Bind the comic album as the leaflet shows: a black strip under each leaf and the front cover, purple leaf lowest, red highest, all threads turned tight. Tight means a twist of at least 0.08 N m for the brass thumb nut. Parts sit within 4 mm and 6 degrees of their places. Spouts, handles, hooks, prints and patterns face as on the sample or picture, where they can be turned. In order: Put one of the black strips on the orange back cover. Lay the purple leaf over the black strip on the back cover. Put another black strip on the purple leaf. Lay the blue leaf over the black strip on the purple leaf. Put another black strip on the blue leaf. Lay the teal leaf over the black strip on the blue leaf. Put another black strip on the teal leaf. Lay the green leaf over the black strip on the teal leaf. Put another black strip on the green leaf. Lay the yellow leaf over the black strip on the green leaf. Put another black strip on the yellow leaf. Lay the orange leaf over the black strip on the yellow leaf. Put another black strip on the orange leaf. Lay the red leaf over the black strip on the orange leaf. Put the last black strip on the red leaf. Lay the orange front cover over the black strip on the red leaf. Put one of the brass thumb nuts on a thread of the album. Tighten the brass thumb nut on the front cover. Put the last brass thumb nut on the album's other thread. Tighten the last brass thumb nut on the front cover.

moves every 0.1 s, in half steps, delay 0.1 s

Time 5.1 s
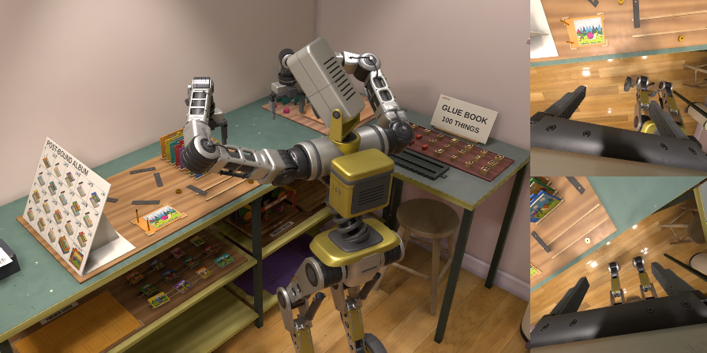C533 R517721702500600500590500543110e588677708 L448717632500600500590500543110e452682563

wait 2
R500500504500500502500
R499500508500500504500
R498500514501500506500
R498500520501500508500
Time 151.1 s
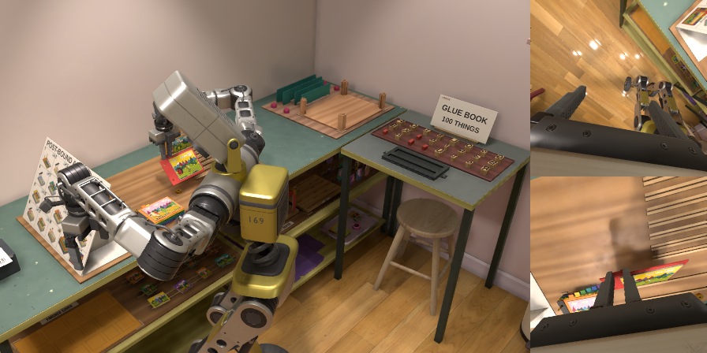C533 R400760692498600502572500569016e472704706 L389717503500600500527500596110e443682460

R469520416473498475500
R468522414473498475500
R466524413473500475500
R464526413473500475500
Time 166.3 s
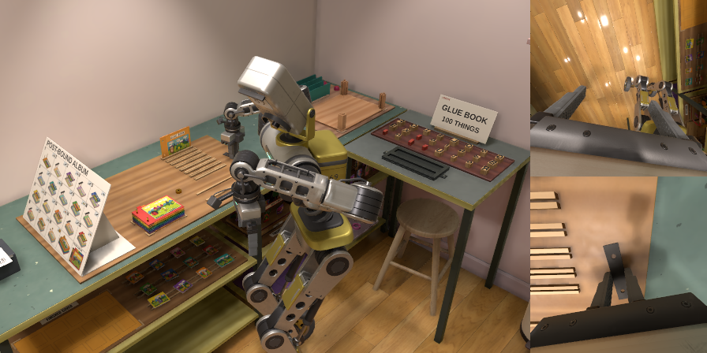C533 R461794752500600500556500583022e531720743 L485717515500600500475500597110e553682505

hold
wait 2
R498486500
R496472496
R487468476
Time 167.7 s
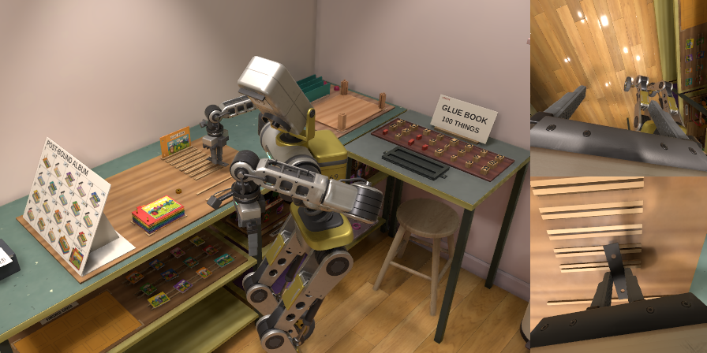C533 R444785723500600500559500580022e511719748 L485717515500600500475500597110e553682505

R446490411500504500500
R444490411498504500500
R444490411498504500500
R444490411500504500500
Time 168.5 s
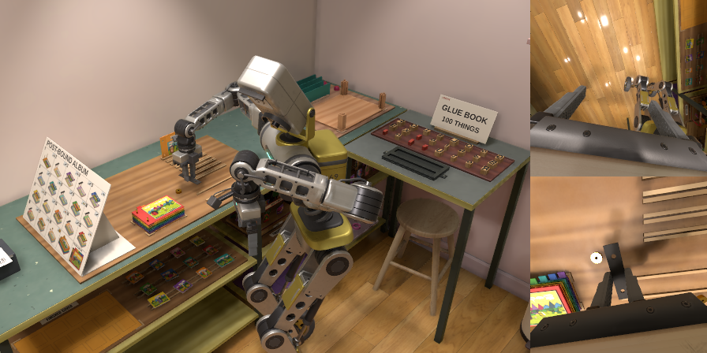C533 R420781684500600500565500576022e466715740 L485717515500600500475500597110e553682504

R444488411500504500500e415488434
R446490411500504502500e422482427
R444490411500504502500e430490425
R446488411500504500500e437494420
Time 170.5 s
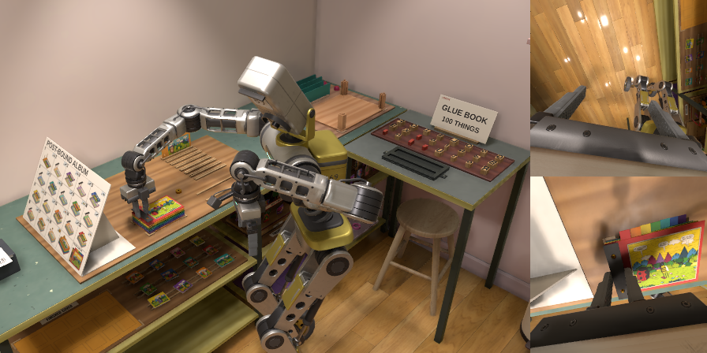C533 R387781629500600501572500569022e428715687 L485717515500600500475500597110e553682505

hold
hold
R500500500500500500510
R500500500500500500508
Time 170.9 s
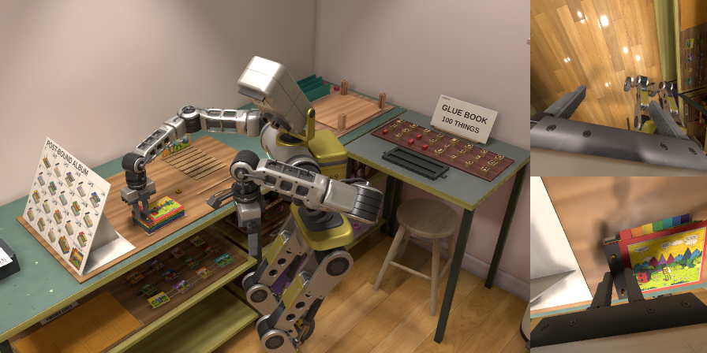C533 R387782629500600500572500570023e428716687 L485717515500600500475500597110e553682505

hold
hold
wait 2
R500486500
R500472504500500500490
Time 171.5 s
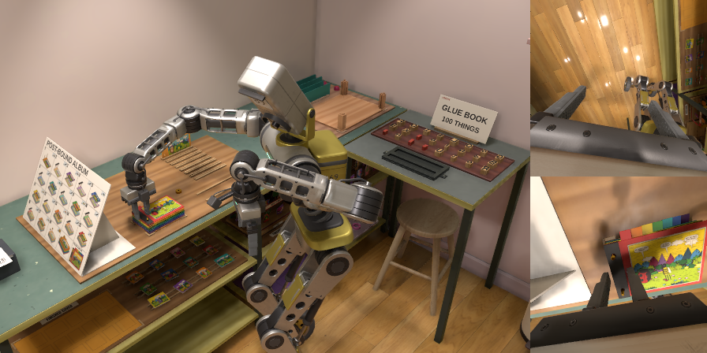C533 R387782629500600500572500570030e428716687 L485717515500600500475500597110e553682505

R502464520498504500500
R505466541494512499500
R511472566492520499500
R514480586490526501500
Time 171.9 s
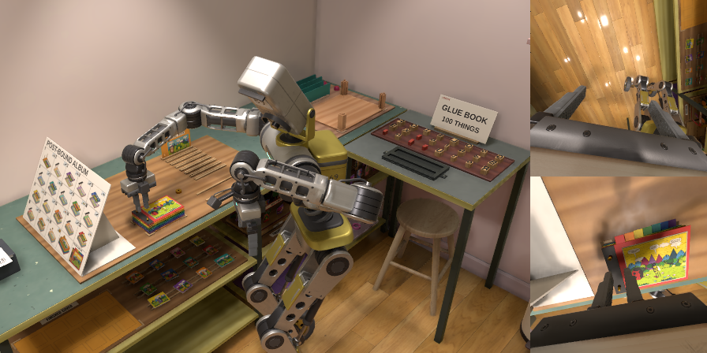C533 R387776633500600498575501567020e429713692 L485717515500600500475500597110e553682505

R515484598488528501500e545494602
R515486600486528498500e553496599
R515486600486528498500e562498594
R516486603488530501500
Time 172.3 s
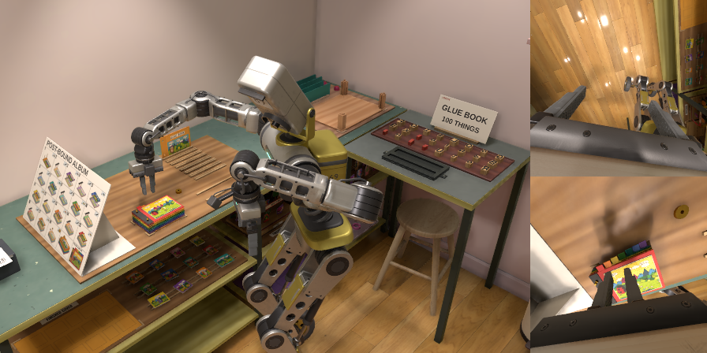C533 R390772653498599489586507550020e438712713 L485717515500600500475500597110e553682504

R516486603488530501500
R515484600488530499500
R515486600486528498500
R515486600486528498500
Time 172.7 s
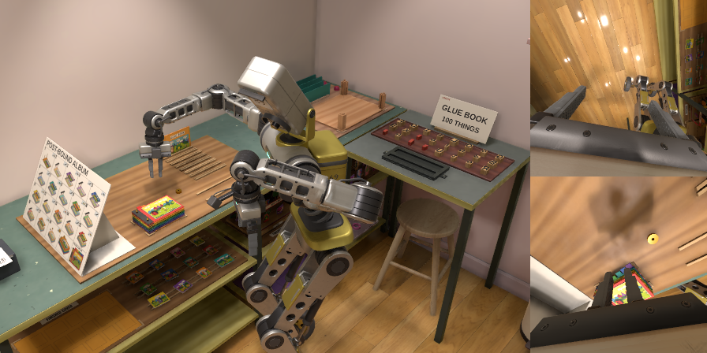C533 R393769675495598481595511528020e453713731 L485717515500600500475500597110e553683505

R514486602488530501500
R512486602488530501500
R512486602488528499500
R514486602488528499500
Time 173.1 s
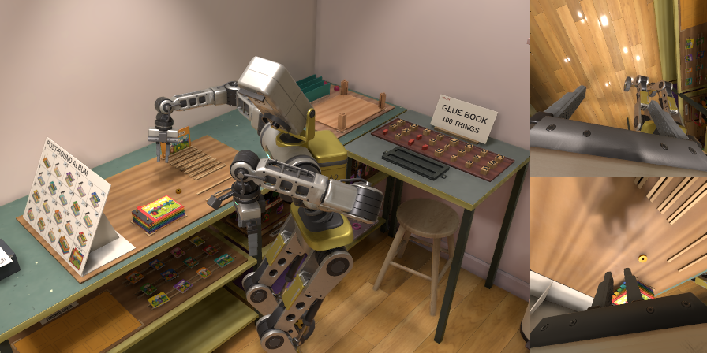C533 R396765697489595472599513506020e468715741 L485717515500600500475500597110e553683505

R514486602488530501500
R512486602488530501500
R512486602486530500500
R514486602486530498500
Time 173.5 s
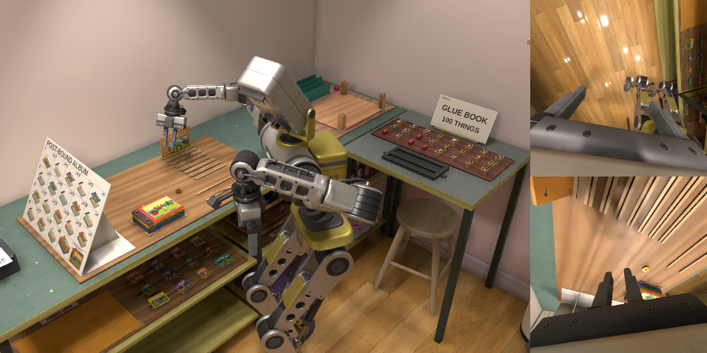C533 R399762720483592466598512483020e480716745 L485717515500600500475500597110e553683505

R514486602488528499500
R514488602488528501500
R516492603488530501500
R518498603488532501500
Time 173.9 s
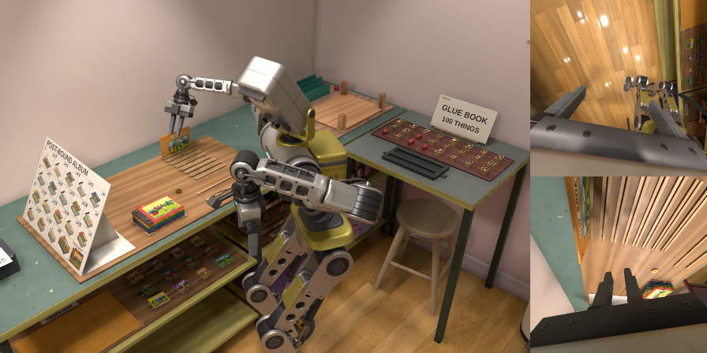C533 R402759742475589461592509461020e486717747 L485717515500600500475500597110e553683505

R523506601486532500500
R527514598486532500500
R531524584488530501500
R529528566490524499500
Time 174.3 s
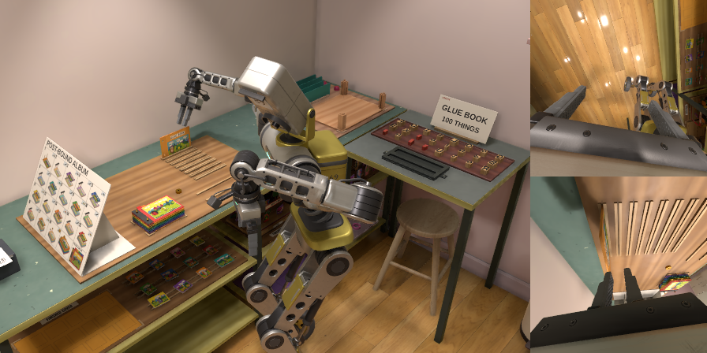C533 R407760764465584459580503440020e486716747 L485717515500600500475500597110e553683505

R523526545494518499500
R513518526496512500500
R509510513
hold
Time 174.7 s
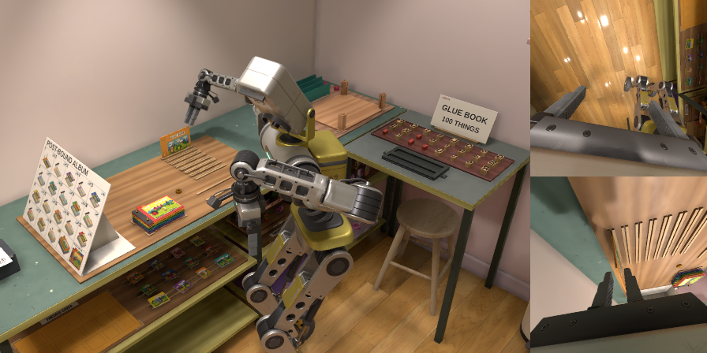C533 R411765775460582460570499429020e486717747 L485717515500600500475500597110e553683505

hold
hold
R493506493
R485514486
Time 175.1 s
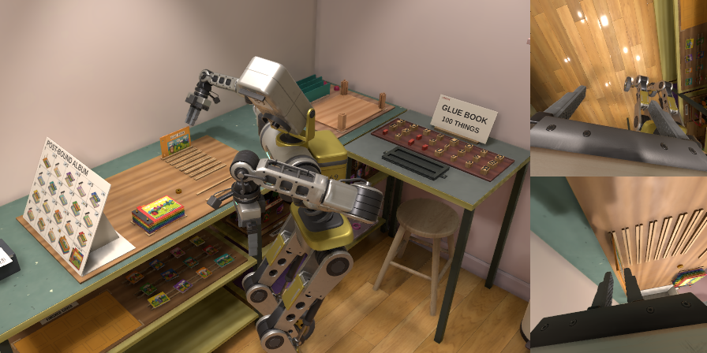C533 R412766775459582460570499428020e486717747 L485717515500600500475500597110e553683505

R485520486
R493522493
R498516498
hold
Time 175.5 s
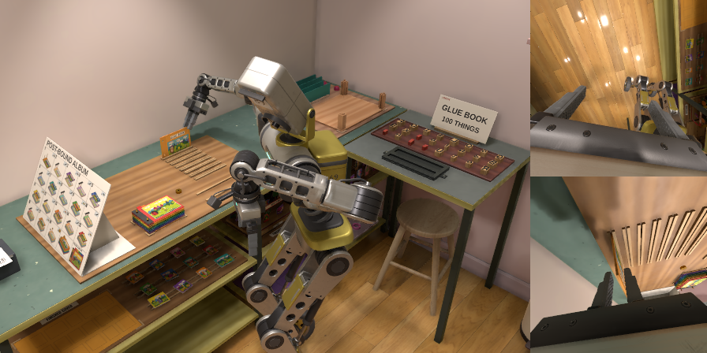C533 R409770773460582460570499428020e485717747 L485717515500600500475500597110e553683505

hold
hold
R500500500500500502480
hold
hold
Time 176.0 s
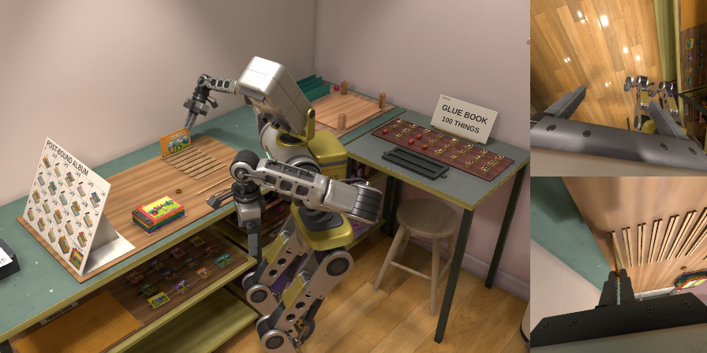C533 R409770773459582460570500428003e485717747 L485717515500600500475500597110e553683505

hold
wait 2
R498486500
R498470498
R500460486496500496500
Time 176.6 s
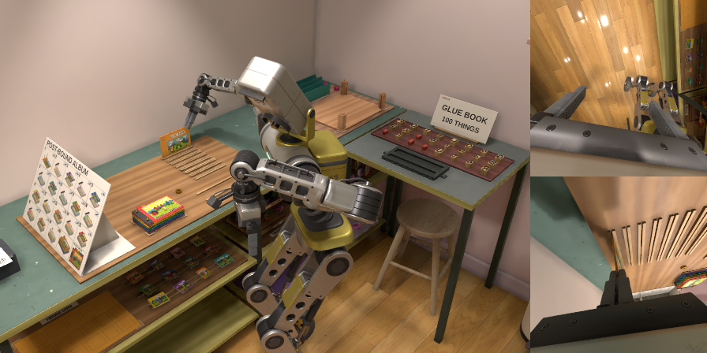C533 R409768773459582460570500428003e485717747 L485717515500600500475500597110e553683505

R499460470493500491500
R498476445486502484500
R497494423478502477500
R496502411475502475500
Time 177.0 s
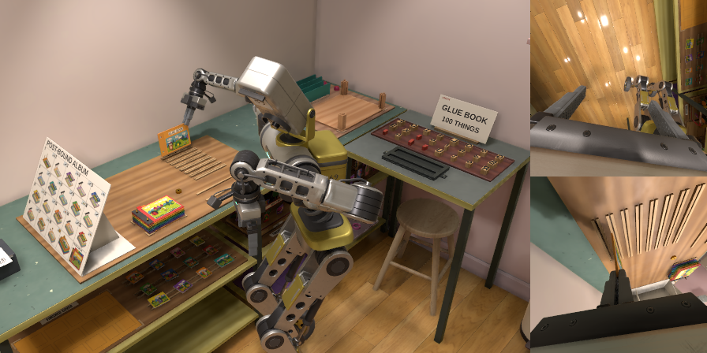C533 R409762764466582454568488428003e486716747 L485717515500600500475500597110e553683505

R495502405475502473500
R495502405475502473500
R495502405473502473500
R495502405473502473500
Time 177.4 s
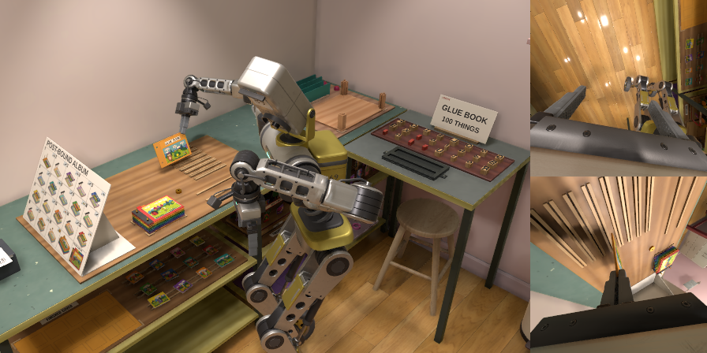C533 R408763744481577439562462432003e484716747 L485717515500600500475500597110e553683505

R495500405475502473500
R495500405475502473500
R495500407473502473500
R493500407473502473500
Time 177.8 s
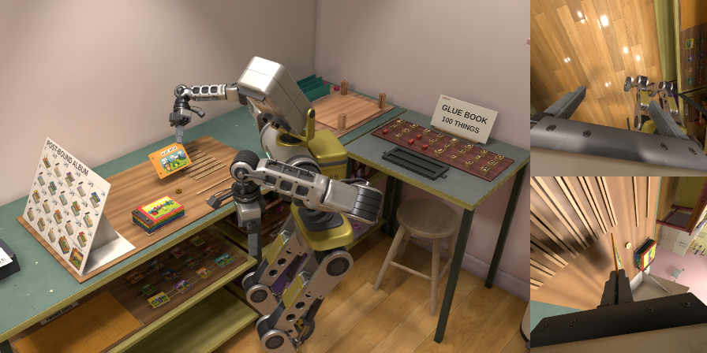C533 R407763723495567426550437440003e480717745 L485717515500600500475500597110e553683505

R493502407475502475500
R493502407475502475500
R492502409475502473500
R492506409475502473500e463508486
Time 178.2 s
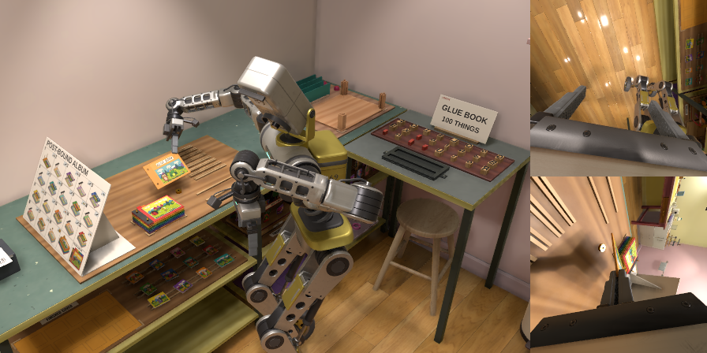C533 R406763702506551414535418454003e473719743 L485717515500600500475500597110e553683505

R493508407475502473500e462510482
R493508407475502475500e458514479
R492510409475502473500e462518478
R492512411473502473500e459522473
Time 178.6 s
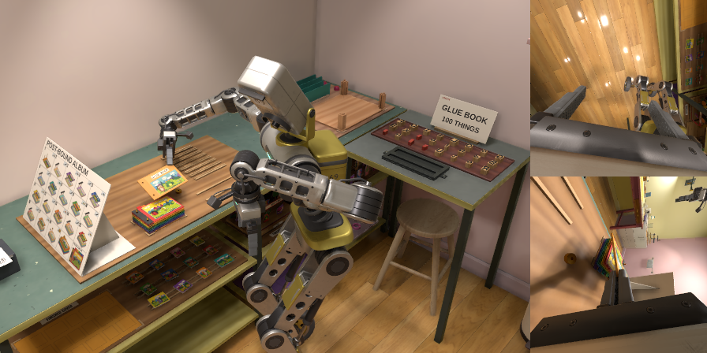C533 R404765682514532406516406470003e465721739 L485717515500600500475500597110e553682504

R490514410475502475500
R491522418477502475500
R492526431480502480500
R493526455487502486500
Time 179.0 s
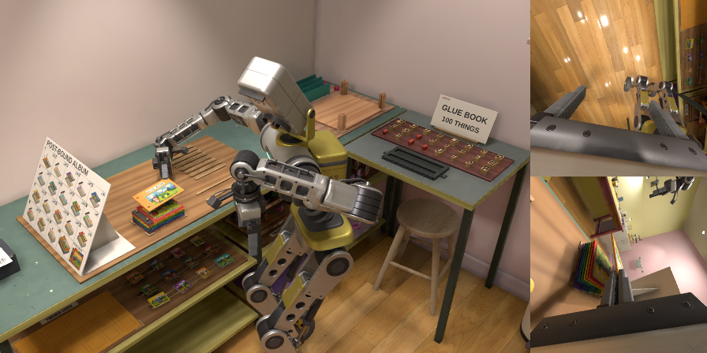C533 R403769664517512402497401488003e456727732 L485717515500600500475500597110e553683505

R497524475493502493500
R499514492
hold
hold
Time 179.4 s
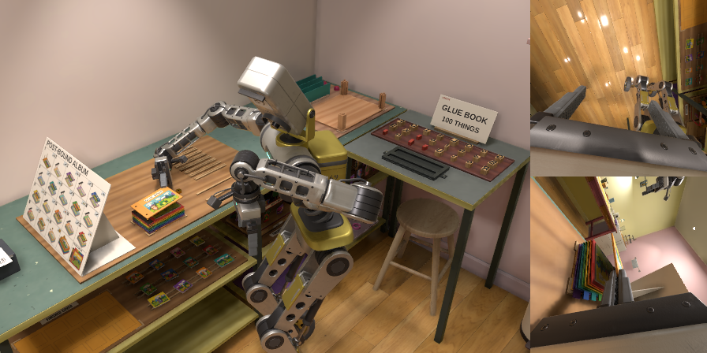C533 R402773659516506401492401493003e452732728 L485717515500600500475500597110e553683505

hold
R500506502
R500512502502500498500
R500514500
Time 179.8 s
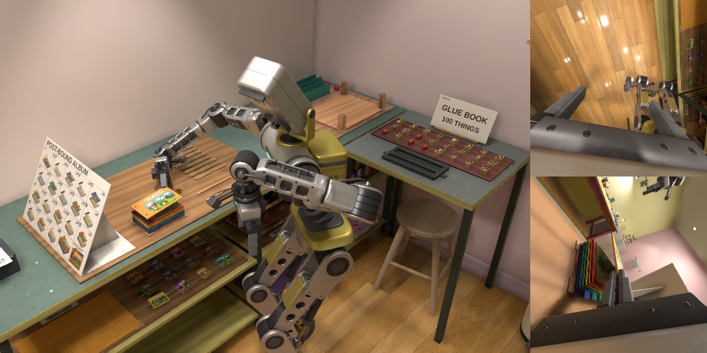C533 R402774659516507402492401492003e452732728 L485717515500600500475500597110e553683505

R500514500
R502516500
R502516500
R500510500
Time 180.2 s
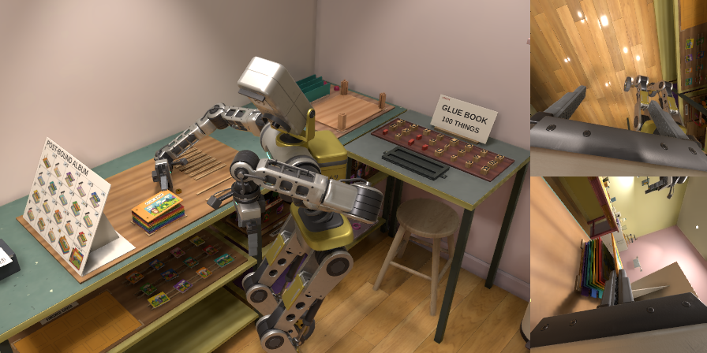C533 R402777659516507402491401491003e452733727 L485717515500600500475500597110e553683505

R500506500
hold
R500500500
R500500500500500500510
R500500500500500500506
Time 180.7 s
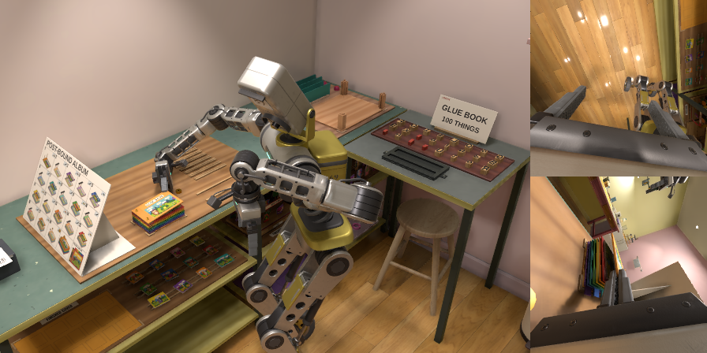C533 R402778659516507402491401491003e452734727 L485717515500600500475500597110e553683505

hold
hold
hold
hold
R505500509
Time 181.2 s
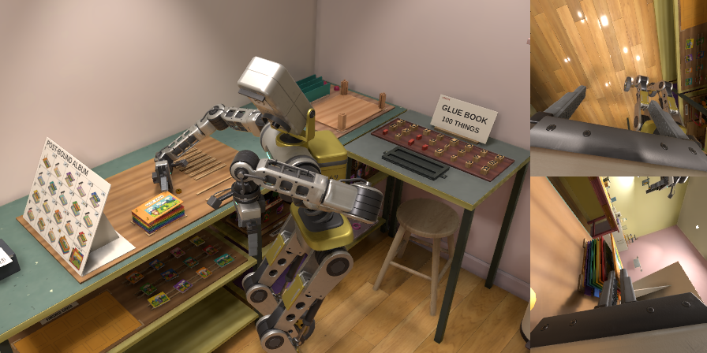C533 R402778659516507402491401491008e452734727 L485717515500600500475500597110e553683505

R508502519
R511502525
R509502527500500500526
R506500531504498502500
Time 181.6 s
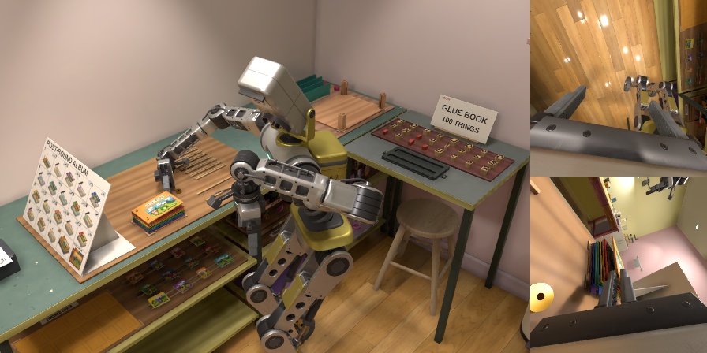C533 R404779663516507402491401491010e453734728 L485717515500600500475500597110e553683505

R502498534509496505500
R501498526517492510500
R504500515524488515500
R507500509530488518500
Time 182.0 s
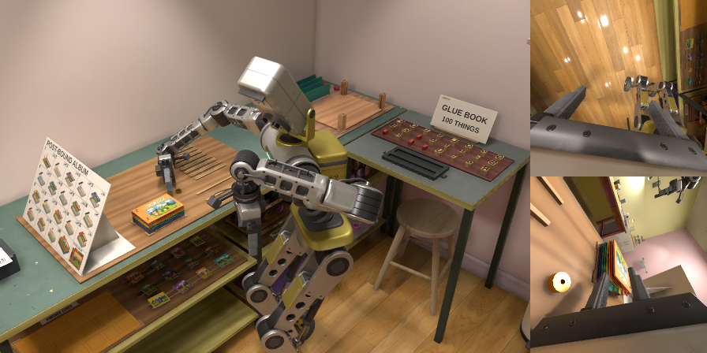C533 R404779669520517403497402482034e454731730 L485717515500600500475500597110e553683505

R509502509530488518500
R509504509530488516500
R507506509530486516500e503472506
R507506509530486516500
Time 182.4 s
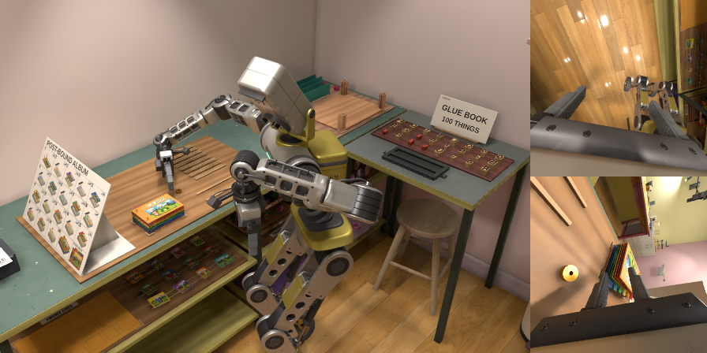C533 R406779671524541412512409461034e456726733 L485717515500600500475500597110e553683505

R507506509530486516500
R507508511530488518500
R507510513530488518500
R507512513530488516500
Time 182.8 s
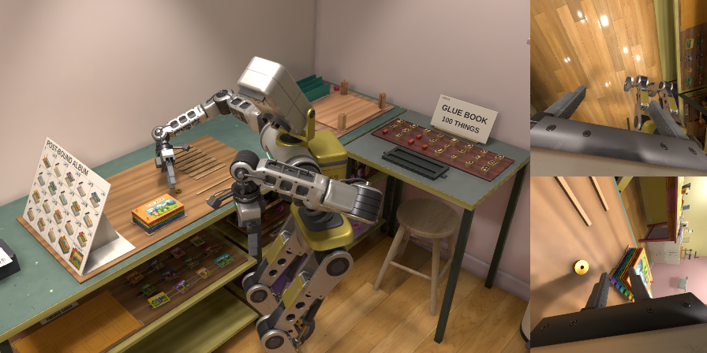C533 R408781673525563427528423443034e458721734 L485717515500600500475500597110e553683505

R505512511528486515500
R505512511528486517500
R505512513530488518500
R504512515530488516500
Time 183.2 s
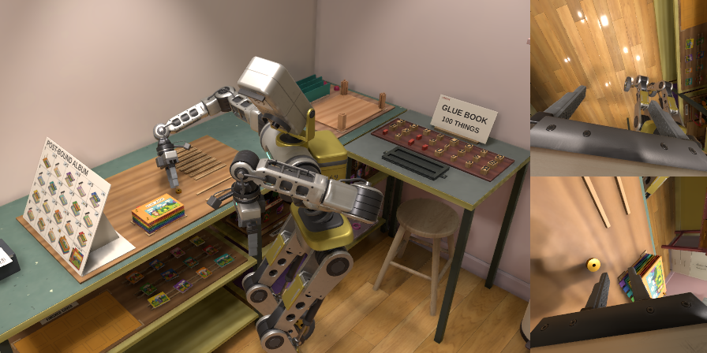C533 R409783676523580445543441432034e459718735 L485717515500600500475500597110e553683505

R505512513530488516500
R503512512530486518500
R502512514530486518500
R502510514530488518500
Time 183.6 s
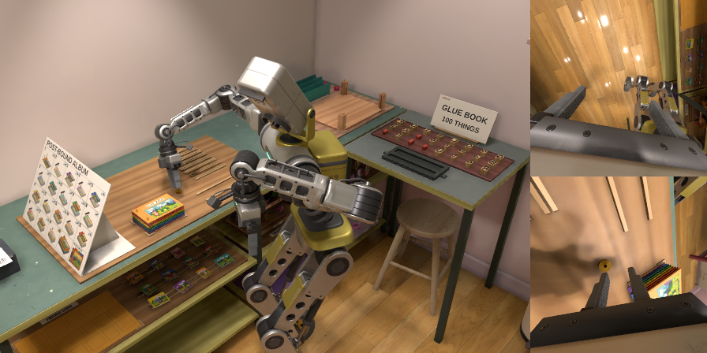C533 R409786679516593467556464426034e459717736 L485717515500600500475500597110e553683505

R505510513530488516500e496488496
R503510512530488516500e491488493
R501508512528488515500e493492495
R501506512523490513500e494494495
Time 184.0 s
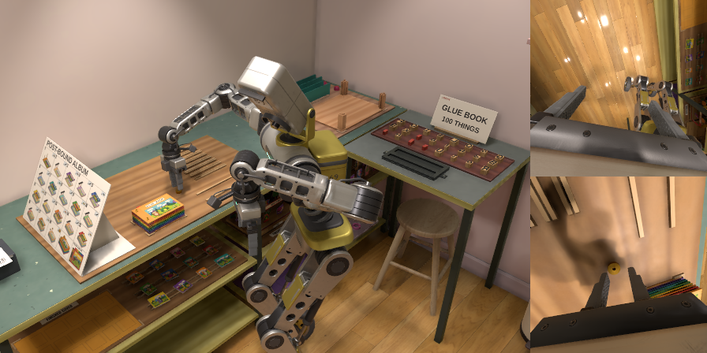C533 R410788682506599490566488426034e458715735 L485717515500600500475500597110e553682505

R501504508517492510500e496496498
R502502504509496505500
hold
hold
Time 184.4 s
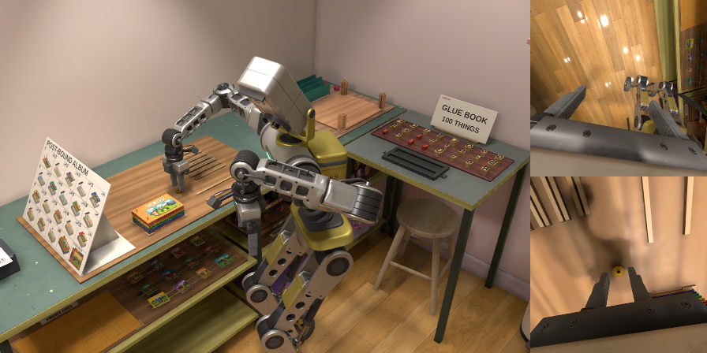C533 R410789683500600500570500428034e458714734 L485717515500600500475500597110e553683505

R500510500
R500520500
R500526500
R500522500
